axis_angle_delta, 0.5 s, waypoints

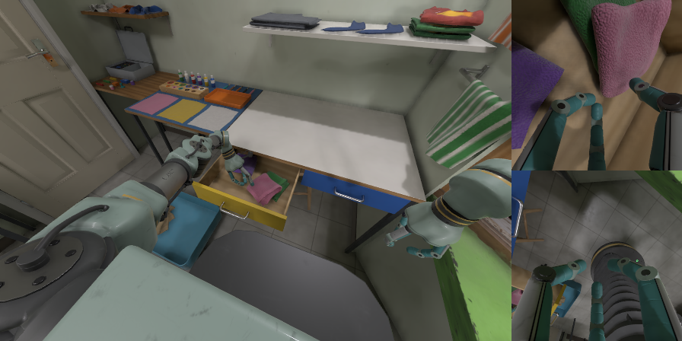R 393 -265 860, 0 0 -100, -100 1 0, 37, tips 0 -26 147, 24 13 147, -23 14 147. L 563 280 647, -17 -50 -85, -27 -80 53, 39, tips 0 61 147, 9 -5 147, -9 -5 147. Base. Head 22 48. Camera 99 29 1321, 62 25 -75, 37 -93 0

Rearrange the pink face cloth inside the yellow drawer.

right position: 0.0 0.0 0.0; gripper: 3.7; thumb: 0.0 -0.1 0.0; index: 0.0 0.0 0.0; middle: 0.0 0.0 0.0
left position: 0.2 -0.6 0.1; rotation: -0.09 0.01 1.00 9.3; gripper: 3.8; thumb: 0.0 0.0 0.0; index: 0.0 0.0 0.0; middle: 0.0 0.0 0.0
base: 0.0 0.0 0.0
head: -0.1 0.0
